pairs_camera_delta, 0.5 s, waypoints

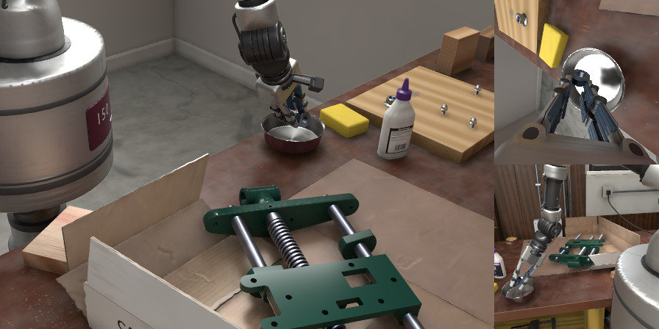R 97 -115 1370, 26 42 87, -56 80 -22, 23. Camera 718, 4 -84 -54

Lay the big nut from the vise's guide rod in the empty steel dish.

position x=+6 y=+7 z=+4 grip=-7
